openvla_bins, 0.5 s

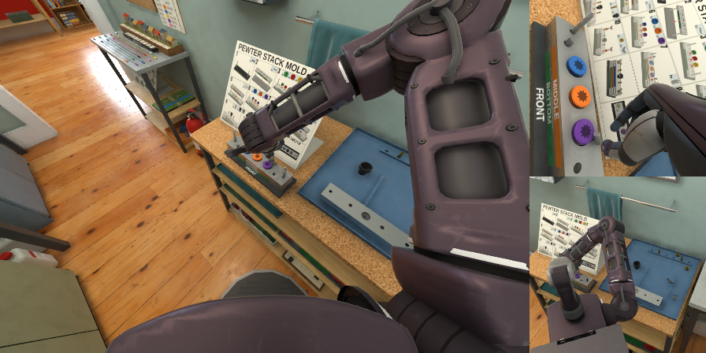R 23 -64 545, 26 56 79, 3 -82 57, 6, tips 13 25 104, 13 50 104, 5 37 61, -8 34 54, -18 33 49. Base. Camera 508, 0 -57 -82

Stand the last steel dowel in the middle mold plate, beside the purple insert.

127 131 133 128 124 124 24 128 127 129 128 130 129 128 128 128 128 128 128 128 128 129 128 128 128
